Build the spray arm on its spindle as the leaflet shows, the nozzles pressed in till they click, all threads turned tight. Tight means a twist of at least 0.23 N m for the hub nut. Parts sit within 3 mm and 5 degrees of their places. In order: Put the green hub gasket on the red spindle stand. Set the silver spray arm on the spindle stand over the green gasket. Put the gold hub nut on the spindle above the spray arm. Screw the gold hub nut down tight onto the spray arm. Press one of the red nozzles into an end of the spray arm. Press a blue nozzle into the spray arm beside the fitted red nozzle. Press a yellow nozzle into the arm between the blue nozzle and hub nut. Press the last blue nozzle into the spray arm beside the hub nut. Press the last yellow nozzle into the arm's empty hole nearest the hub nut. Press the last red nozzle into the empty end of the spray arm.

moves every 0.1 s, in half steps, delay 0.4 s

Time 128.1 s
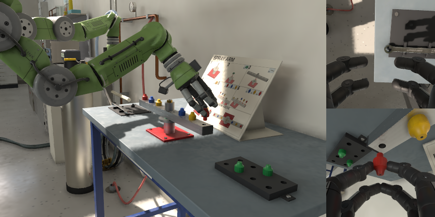C514 R534548448562576482528500596015t519484645i518515645m482504641r482495641e434527421 L440543605500600499550499413034t519525630i518475631m482475630r482525630e397491542

hold
R499502498
R500508500
R500512500
R499512498
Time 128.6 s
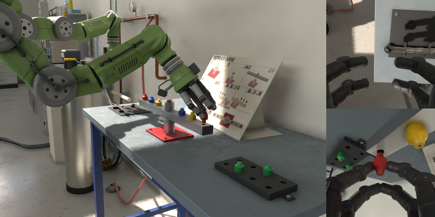C514 R534550449562576482528500596015t519484645i518515645m482504641r482495641e434528421 L440543605500600499550499413034t519525630i518475631m482475630r482525630e397491542

R498514497
R498516497
R499518498
R500518497
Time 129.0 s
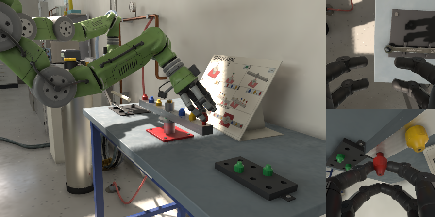C514 R534552449562576482528500596015t519484645i518515645m482504641r482495641e433528421 L440543605500600499550499413034t519525630i518475631m482475630r482525630e397491542

R500520497
R500522497
hold
R500514497501500502500
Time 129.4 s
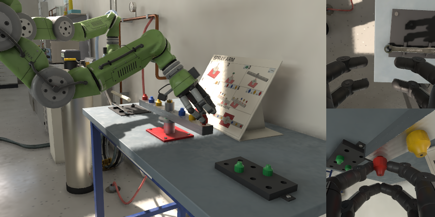C514 R534553449562576482528500596015t518485645i518515645m482504641r482495641e433528420 L439543605500600499550499413034t519525630i518475631m482475630r482525630e397491542

R498506497
R496500495
R498498497
hold
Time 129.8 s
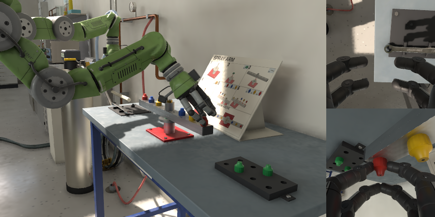C514 R534555449562576482527500596015t518485645i518515645m482504641r482495641e433529420 L440543605500600499550499413034t519525630i518475631m482475630r482525630e397491542

hold
R496498498
hold
R499498498
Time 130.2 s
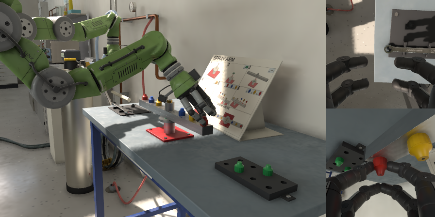C514 R534554449562577482527500596015t518485645i518515645m482504641r482495641e433529420 L440543605500600499550499413034t519525630i518475631m482475630r482525630e397491542

Rt500525487i500465480m500475484r500525484
R499500498t500509497i500487496m500491496r500509496
Rt500499500i500500501m500500501r500500501
Rt500499500i500501500m500501500r500499500
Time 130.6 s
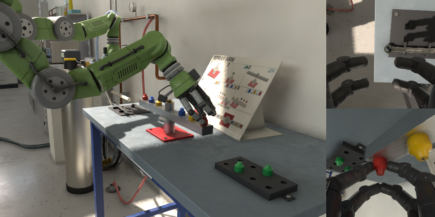C514 R534554449562577482527500596015t518485645i518515645m482504641r482495641e433529420 L440543605500600499550499413034t519525630i518475631m482475630r482525630e397491542

Rt500499499i500501499m500501499r500499499
R500498497t500499499i500502499m500501499r500499499
R499490498t500494500i500505500m500508501r500492501
R498466497t500486501i500513500m500518503r500482503
R497444492t500488502i500511501m500519504r500481504
R492426479t500494501m500515503r500485503
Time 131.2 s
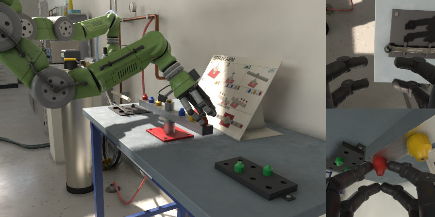C514 R534554449562577482527500596020t518482645i518518646m482507642r482493642e433529420 L440543605500600499550499413034t519525630i518475631m482475630r482525630e397491542

R485418462m500509502r500492502
R480420448r500496501
R478432442
R480446448r500498500
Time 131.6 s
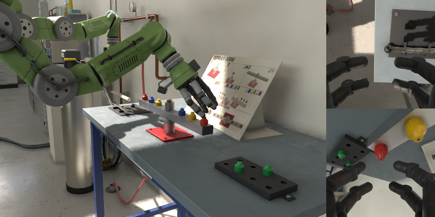C514 R533546448562577483527500596043t518469646i518529646m482523645r482476645e434527421 L440543605500600499550499413034t519525630i518475631m482475630r482525630e397491542

R485462462m500501500
R492480479
hold
hold
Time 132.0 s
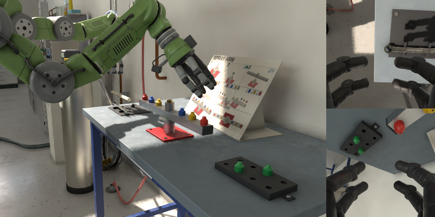C514 R529530438562577483527500596044t518470646i518530646m482529647r482471647e434525419 L440543605500600499550499413034t519525630i518475631m482475630r482525630e397491542

hold
hold
R498498497
hold
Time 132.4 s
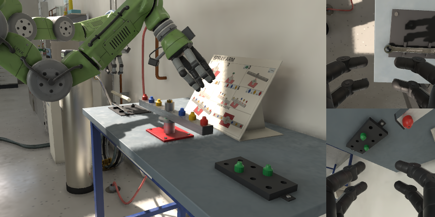C514 R528526434562577483527500596044t518470646i518530646m482530647r482469646e433524417 L440543605500600499550499413034t519525630i518475631m482475630r482525630e397491542

hold
hold
hold
hold
hold
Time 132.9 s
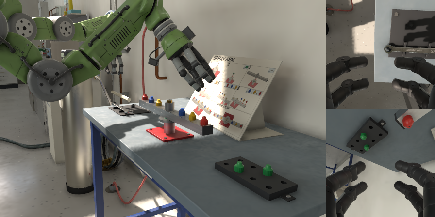C514 R528526434562577482527500596044t518470646i518530646m482530647r482469646e433524417 L440543605500600499550499413034t519525630i518475631m482475630r482525630e397491542

hold
hold
hold
hold
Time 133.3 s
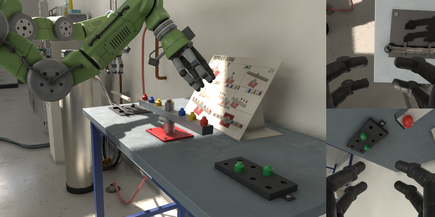C514 R528526434562577482527500596044t518470646i518530646m482530647r482469646e433524417 L440543605500600499550499413034t519525630i518475631m482475630r482525630e397491542

hold
hold
hold
hold
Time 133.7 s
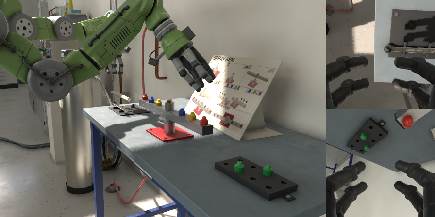C514 R528526434562577482527500596044t518470646i518530646m482530647r482469646e433524417 L440543605500600499550499413034t519525630i518475631m482475630r482525630e397491542

done
